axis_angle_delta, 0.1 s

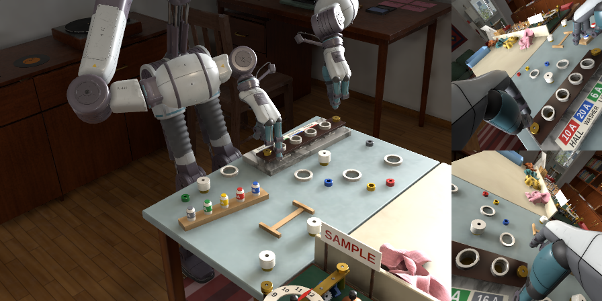R 531 -158 863, 0 -1 -100, 94 -33 1, 85, tips 21 -13 152, 22 129 153, 9 54 94. L 552 132 902, 1 -1 -100, -89 45 -1, 0, tips 21 -51 152, 24 -71 155, 9 -54 85. Base. Camera 1504 -1176 1673, -65 57 -51, 68 73 -6

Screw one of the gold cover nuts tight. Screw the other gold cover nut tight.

right position: 0.6 0.2 1.2; gripper: 7.3; thumb: 0.0 1.1 0.1; index: -0.1 -0.6 0.1; middle: 0.0 0.0 -0.1
left position: 0.0 0.1 -0.3; rotation: 0.00 0.00 1.00 5.5; thumb: 0.0 0.9 0.1; index: -0.1 -0.6 0.0; middle: 0.0 0.0 0.3
base: 0.0 0.0 0.0
